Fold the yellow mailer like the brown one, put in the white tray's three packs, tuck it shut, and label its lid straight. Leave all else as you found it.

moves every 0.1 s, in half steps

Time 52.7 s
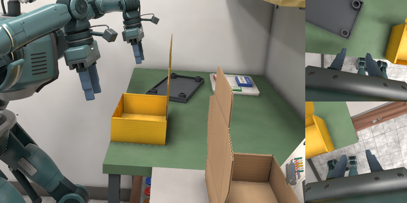C518 R471576489524597496484500401049e411544436 L498583625524597497484501401050e447540690

B497532467
B497533466
B498535464
B498536462
B497537461
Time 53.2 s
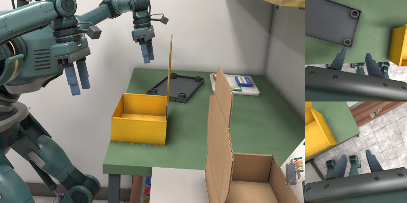C518 R461576498523597493471500404049e395544454 L507583629523597494471501404050e465540700

B497538461
B498538460
B498538461
B497538461
B497538461
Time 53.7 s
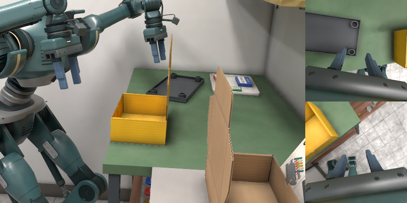C518 R452576510521597489457500410049e380544476 L518583632522597491457501410050e487540709

B497536462
B498535463
B498534465
B498532467
B498530469
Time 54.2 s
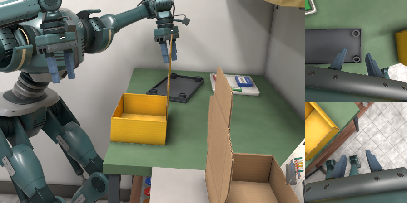C518 R446576521520597486445500417049e369544498 L528583633520597488445501417050e508540713

B498527471
B498525473
B498523476
B498520480
B498516483
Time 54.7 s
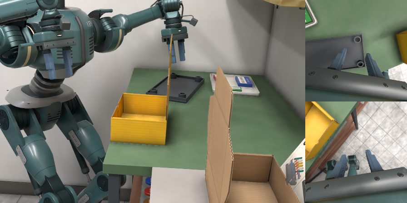C518 R442576530518597484437500423049e364544514 L535583633519597486437501423050e523540714

B498513486
B499511489
B500507493
B500504496
hold
